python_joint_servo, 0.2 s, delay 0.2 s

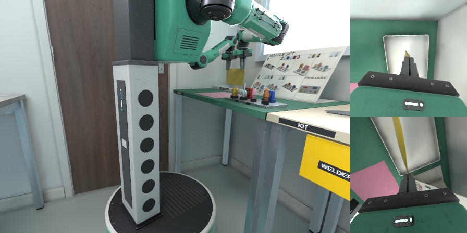R joints 81 4 -74 64 68 -95 -7, 714 41 972, 13 1 -99, 89 -45 11, 2. L joints 62 -8 6 58 -20 -106 58, 812 236 973, 21 17 -96, 88 -46 11, 2. Torso joints 624. Base. Camera -440 -690 941, 59 77 -24, 79 -61 1
right.servo_j([1.411, 0.066, -1.288, 1.111, 1.192, -1.658, -0.123])
right.gripper.move(0.002)
left.servo_j([1.081, -0.134, 0.101, 1.006, -0.350, -1.854, 1.020])
left.gripper.move(0.002)
torso.move(0.624)
base.move(0.000, 0.000, 0.000)

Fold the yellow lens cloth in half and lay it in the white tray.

right.servo_j([1.411, 0.064, -1.289, 1.103, 1.192, -1.656, -0.126])
right.gripper.move(0.001)
left.servo_j([1.085, -0.132, 0.103, 0.993, -0.348, -1.846, 1.021])
left.gripper.move(0.000)
